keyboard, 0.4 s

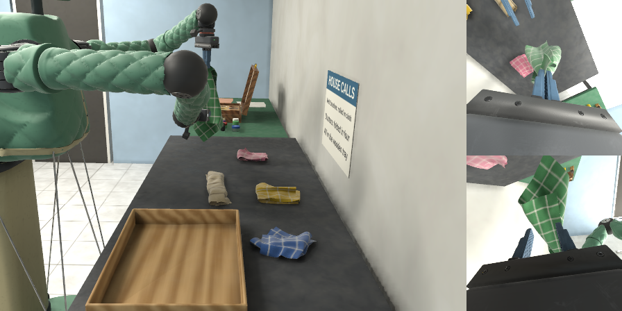R -121 341 1707, 25 14 96, -97 -1 25, 45. L -111 158 1833, 0 100 0, -66 0 75, 3. Base. Camera 1431, 1 29 96, 100 -2 0

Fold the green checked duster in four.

R> a6 f1 w7 e3 x2 L> q16 x3
